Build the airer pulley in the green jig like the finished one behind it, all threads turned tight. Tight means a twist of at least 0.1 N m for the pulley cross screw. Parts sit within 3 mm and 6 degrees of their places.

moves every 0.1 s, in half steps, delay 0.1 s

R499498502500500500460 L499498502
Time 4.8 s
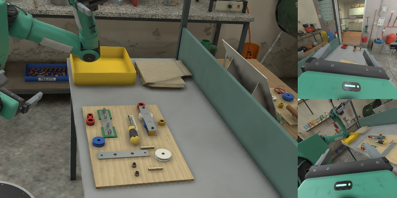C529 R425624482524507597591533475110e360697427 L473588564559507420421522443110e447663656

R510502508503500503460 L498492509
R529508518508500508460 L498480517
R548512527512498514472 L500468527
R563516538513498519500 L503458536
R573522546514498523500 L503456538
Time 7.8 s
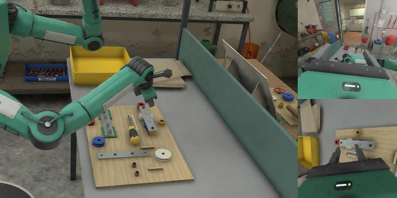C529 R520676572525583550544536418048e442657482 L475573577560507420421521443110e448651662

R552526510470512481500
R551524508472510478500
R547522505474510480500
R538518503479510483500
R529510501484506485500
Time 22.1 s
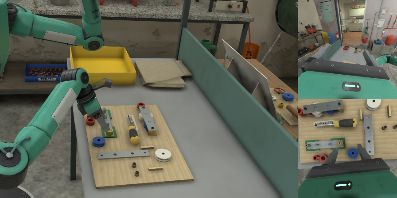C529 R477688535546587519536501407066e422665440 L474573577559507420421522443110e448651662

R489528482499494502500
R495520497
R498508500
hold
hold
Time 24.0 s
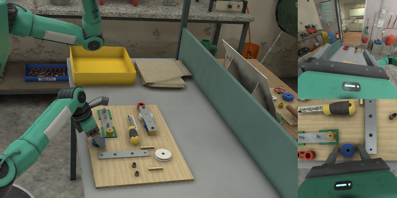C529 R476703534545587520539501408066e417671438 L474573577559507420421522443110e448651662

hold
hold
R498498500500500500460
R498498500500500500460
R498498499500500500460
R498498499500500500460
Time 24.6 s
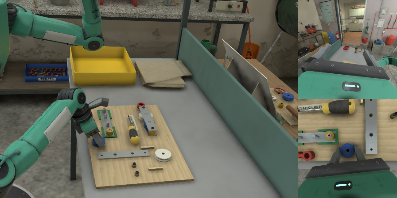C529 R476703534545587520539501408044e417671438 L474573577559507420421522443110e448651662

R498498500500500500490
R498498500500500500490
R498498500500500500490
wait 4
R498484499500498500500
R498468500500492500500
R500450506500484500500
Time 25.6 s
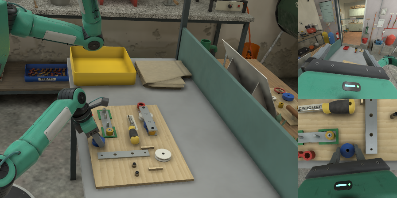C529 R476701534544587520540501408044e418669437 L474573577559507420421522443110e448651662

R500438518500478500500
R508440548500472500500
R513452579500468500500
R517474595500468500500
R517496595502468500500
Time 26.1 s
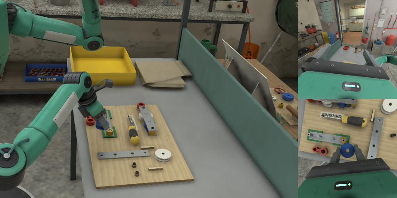C529 R478688547538587530562500421044e428663447 L474573577560507420421522443110e448651662

R512516575502470500500
R508526549501474498500
R502528524501480498500
R498524507500488500500
R498514499500494500500
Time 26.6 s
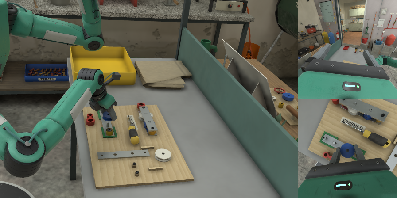C529 R481693562530587539579500438044e431665455 L474573577559507420421521443110e448651662

R498506499
R498502499
hold
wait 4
R497500497
R497504497
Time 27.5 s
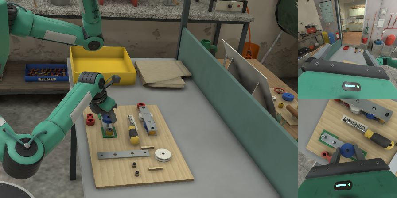C529 R481695562530587539579500439044e431665455 L474573577559507420421521443110e448651662

R498506499
R498506500
R498504500
R498502499
R498502499
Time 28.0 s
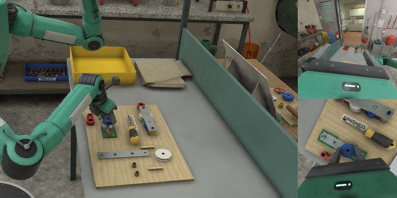C529 R481697562530587539579500439044e430666455 L474573577559507420421521443110e448651662

R498504499
R498506499
R498508499
R498510499
R498510499
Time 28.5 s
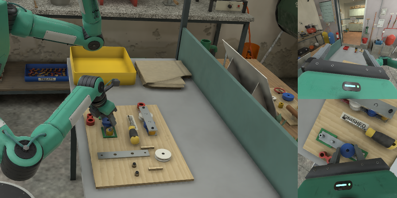C529 R480699562530587539579500439044e430667455 L474573577559507420421522443110e448651662

R498508500
R498508500
R498508499
R498506499
R498504499
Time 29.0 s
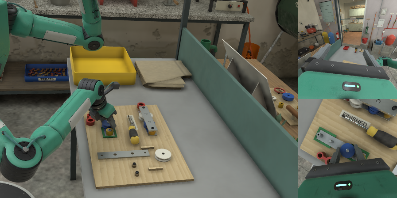C529 R480702562530587539579500439044e429669455 L474573577559507420421521443110e448651662

hold
hold
R498498499
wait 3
R498498500500500500511
hold
hold
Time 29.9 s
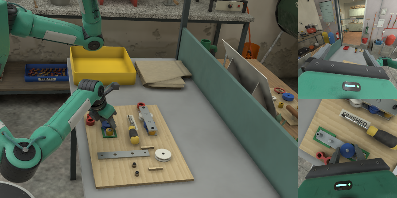C529 R480702562529587539579500439055e429669455 L474573577559507420421522443110e448651662

hold
R500492498
R498478499
R501462496500504500500
R510446489500508500500
R526440479502510500523
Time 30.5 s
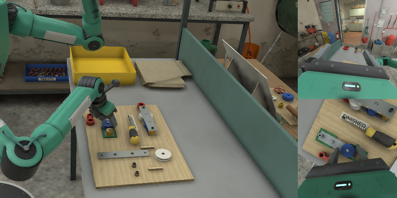C529 R481696561530587539578500438055e431665455 L474573577559507420421522443110e448651662

R550448461502512500500
R571462445502514500500
R581480437501516498500
R583492434500516498500
R583496436500514498500
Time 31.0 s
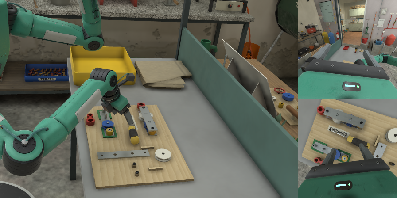C529 R499687549536587535569501428078e432659451 L474573577559507420421521443110e448651662

R582498439501514498500
R581498437501516498500
R581498437501516498500
R579500437501514498500
R572506443500514498500
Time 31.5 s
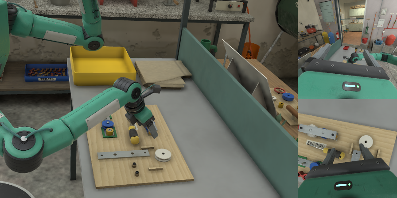C529 R523687532541586531559501419078e434655452 L474573577559507420421522443110e448651662

R557514455500512498500
R539520468500510498500
R518524483500508498500
R505520495
R498508499500502500500
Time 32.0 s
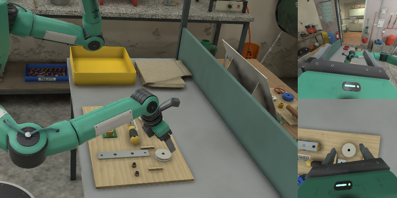C529 R535692523544586527551500414078e435656454 L474573577559507420421522443110e448651662

hold
hold
hold
R496518499
R496536499500500498500
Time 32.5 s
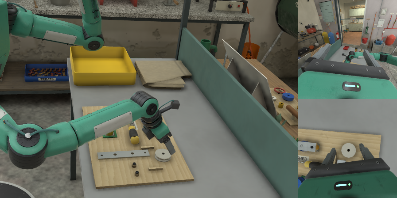C529 R535694523544586526551500414078e435657455 L474573577559507420421522443110e448651662

R498542499
R498534499
R496524501
R496516501
R498508499
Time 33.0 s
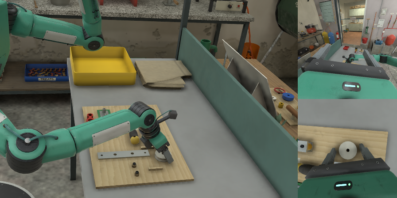C529 R535703523545585526551500414078e433661455 L474573577559507420421522443110e448651662

hold
hold
R498498499500502500460
R498498499500502500460
R498498500500500500460
R498498500500500500490
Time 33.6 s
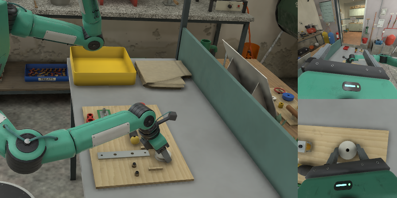C529 R535704523545585526550500413056e433661455 L474573577559507420421522443110e448651662

R498498500500500498490
R498498500500500498490
hold
hold
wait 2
R498486499
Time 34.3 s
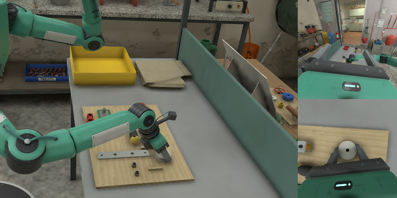C529 R535704523546585526550500413056e433661455 L474573577559507420421522443110e448651662

R498470500500498500500
R495452503502496500500
R486442510502494500500
R467440527500492500500
R449446546500490500500
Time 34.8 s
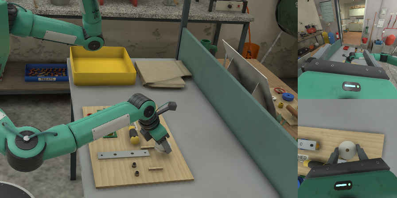C529 R532691526545585528554500416056e434656453 L474573577559507420421522443110e448651662

R436468559500488500500
R431486564500488500500
R428496567500488502500
R428498567500488502500
R428498567500486500500
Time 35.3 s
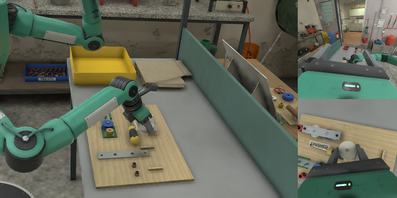C529 R513687543541585533563500422056e433658453 L474573577559507420421522443110e448651662

R426498568500486500500
R426498568500488500500
R426498568500488500500
R428498567500488500500
R428500565500488500500
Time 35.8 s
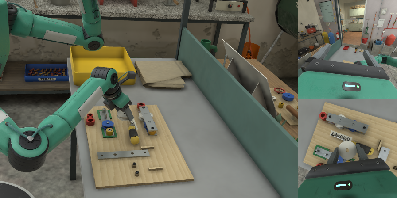C529 R492687562537585538572500430056e434661458 L474573577559507420421522443110e448651662

R430504565500488500500
R434508560500488500500
R449516546500490500500
R465526531500492502500
R481528515500494502500
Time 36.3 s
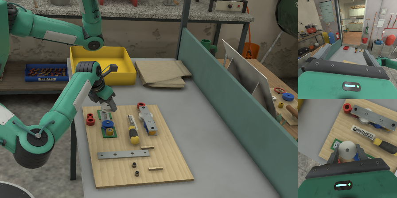C529 R477691576533585541578500438056e435665466 L474573577559507420421521443110e448651662

R492522502500496500500
R498512499
R498506499
hold
hold
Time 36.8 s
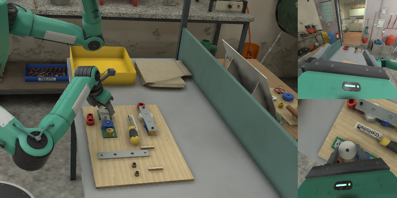C529 R476695577532585541579500439056e434667466 L474573577559507420421521443110e448651662

hold
hold
hold
R499496496
hold
R497498497
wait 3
R498498500
R500500500
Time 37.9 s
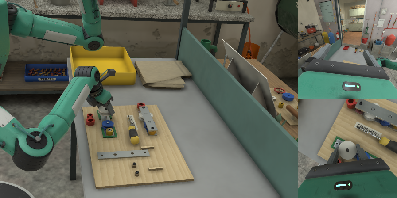C529 R476695576532585541579500439056e434667465 L474573577559507420421521443110e448651662

R500504500501500498500
R498506500
R498506499
R498504499
R498502499
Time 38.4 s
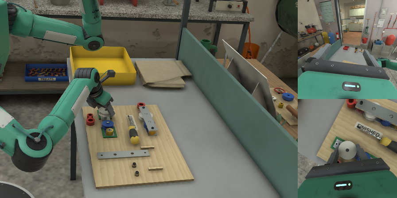C529 R476696577533585542579500439056e434668465 L474573577559507420421521443110e448651662

R498502499
R498504499
R498506499
R500508498
R500510498
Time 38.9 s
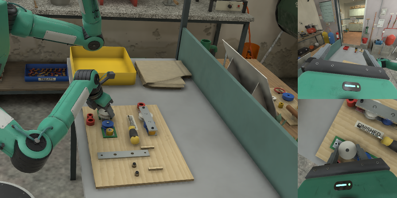C529 R476698577533585542579500439056e433669465 L474573577559507420421521443110e448651662

R498510499
R498510499
R498510499
R498508499
R498506499
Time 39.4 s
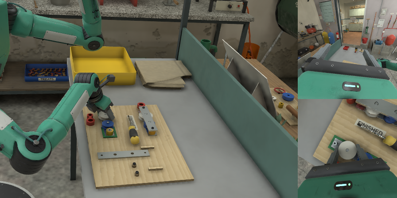C529 R476702577533585542579500439056e432670465 L474573577559507420421521443110e448651662

R498504499
hold
hold
R498498499
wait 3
R500498498500500500511
hold
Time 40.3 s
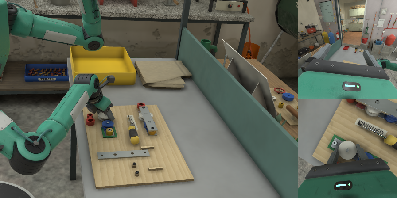C529 R476702577533585542579500439056e432670465 L474573577559507420421521443110e448651662

hold
hold
R498496499
R496492499500498500500
R496486499497494503500
R495480497493488506500
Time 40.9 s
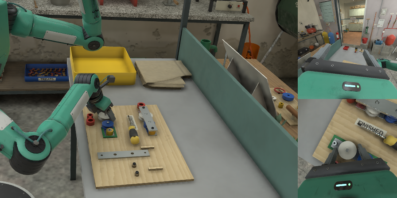C529 R476701577532585542580500440067e433669466 L474573577559507420421522443110e448651662

R493474498491480506500
R491468498487476507500
R489466499486472510473
R487466499484470510500
R483466498483472508500
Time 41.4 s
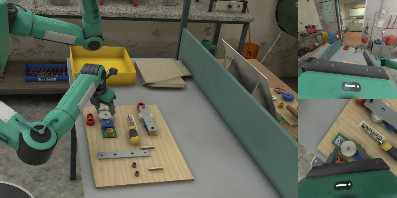C529 R475694576517591537591500459042e439659469 L474573577559507420421521443110e448651662

R477468498483472506500
R472474497483472504500
R466484496483472504500
R462492497483472504500
R462498497482472502500
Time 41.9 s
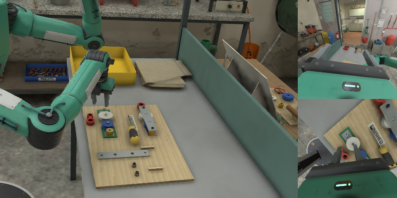C529 R469688576505597525598500482040e442652473 L474573577559507420421521443110e448651662

R464504497482472502500
R466512496482472502500
R476516496482474500500
R484518496483476498500
R493518496487480499500
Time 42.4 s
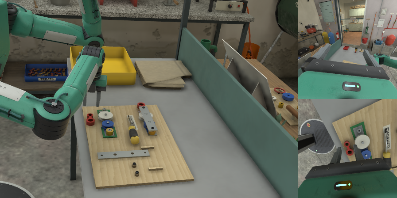C529 R460691575499600507599500511040e445647480 L474573577559507420421521443110e448651662

R497512497492486500500
R497508497496492499500
hold
hold
R500516500
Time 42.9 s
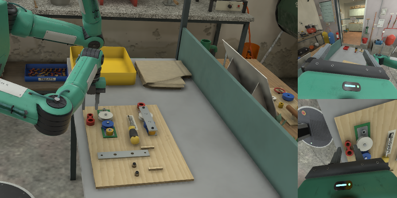C529 R459694574500600501598500520040e445646482 L474573577559507420421521443110e448651662

R502536500
R501540498
R499536496
R498526499
R498516499
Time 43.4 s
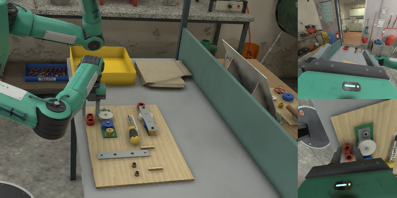C529 R460703574500600501598500520040e444651482 L474573577559507420421521443110e448651662

R498508499
hold
hold
R498496499500500500460
hold
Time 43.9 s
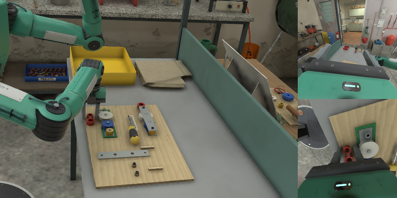C529 R460705574500600501598500520040e444652482 L474573577559507420421521443110e448651662

hold
hold
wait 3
R498494499
R498492499
R498490499
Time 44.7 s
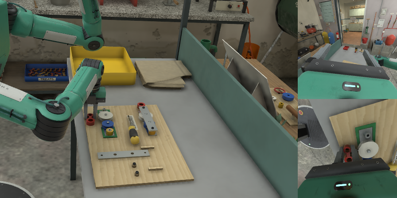C529 R460704574500600501598500520024e444651482 L474573577559507420421521443110e448651662

R498488499500504500500
R498486499500510498500
R498484499500518498500
R498484499500524500500
R498484499498532500500
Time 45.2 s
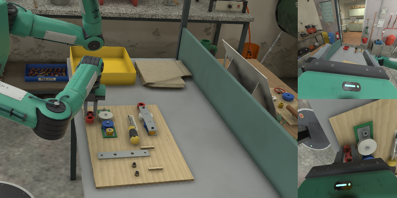C529 R460701574500600501599500510024e444650482 L474573577559507420421521443110e448651662

R500484498498536500500
R500484498498536500500
R497486497498538500500
R498486499498538500500
R500484498498538500500
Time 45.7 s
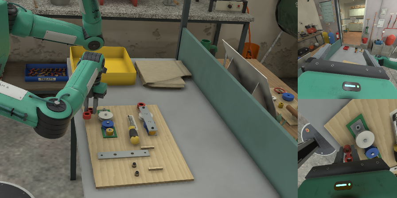C529 R460697574499600499597501475024e445650483 L474573577559507420421521443110e448651662

R500484500498538500500e498508509
R500486500498538500500e500504508
R500486500498536500500e507476504
R500484500498536500500e509468502
R500484502498538500500
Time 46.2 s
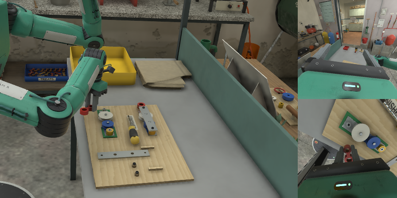C529 R461694575498600497582501443024e446647485 L474573577559507420421521443110e448651662

R500488502499538502500
R502486501499536502500
R503486503500536500500e504486507
R503488505500538500500e507470502
R505488505500538502500
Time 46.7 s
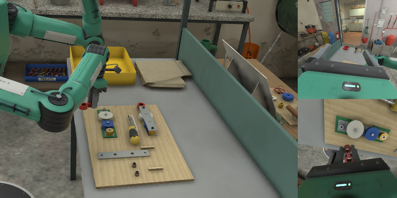C529 R462690576495600497556501417024e446643486 L474573577559507420421521443110e448651662

R505490503499538502500
R507492504499538502500
R508494506500536502500
R506494507500536502500
R506494507500538502500
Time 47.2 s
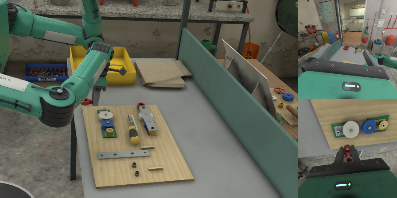C529 R464689578492600499523501403024e447643488 L474573577559507420421521443110e448651662

R508496506500538502500
R508498506500536502500
R508498506500536502500
R508498506500538502500
R508498506500538502500
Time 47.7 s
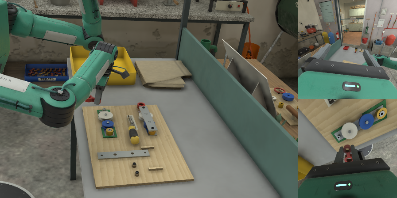C529 R467688580490599503486501401024e446644489 L474573577559507420421521443110e448651662

R508500508500536502500
R508502508500536502500
R508502506500538502500
R508502506502538501500
R508504506502538501500
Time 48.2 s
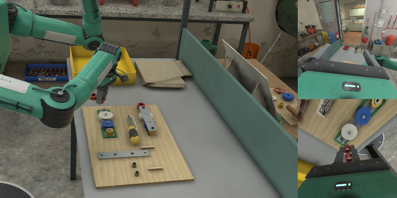C529 R470689583489599507452501412024e446646491 L474573577559507420421521443110e448651662

R507506504502538501500
R505506505502536501500
R503508505500536502500
R503508503500538502500
R503508503502538500500
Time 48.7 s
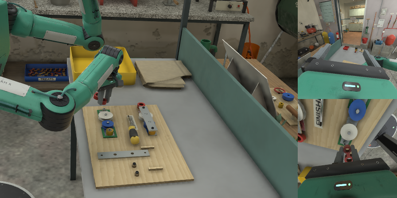C529 R472692585490599512424500435024e445649491 L474573577559507420421521443110e448651662

R502510501502536500500
R500512500502536501500
R500510500502534501500
R500510498502528501500
R500508498502522500500e494520500
